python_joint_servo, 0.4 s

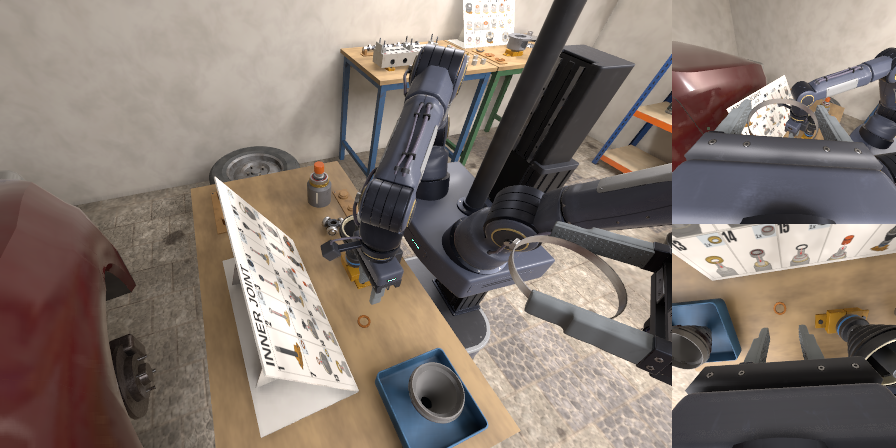R joints -61 64 -16 60 2 73 47, 394 232 127, 0 -1 -100, 8 -100 1, 42. L joints -46 -26 -78 79 37 94 -88, 328 435 438, 59 -79 -18, -80 -60 0, 92. Torso joints 405. Base. Camera 574 539 656, -22 -67 -71, -96 28 4
right.servo_j([-1.067, 1.124, -0.275, 1.048, 0.035, 1.270, 0.812])
right.gripper.move(0.042)
left.servo_j([-0.811, -0.462, -1.354, 1.375, 0.651, 1.634, -1.532])
left.gripper.move(0.092)
torso.move(0.405)
base.move(0.000, 0.000, 0.000)

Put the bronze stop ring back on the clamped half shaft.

right.servo_j([-1.047, 1.228, -0.261, 1.082, 0.041, 1.124, 0.816])
left.gripper.move(0.080)
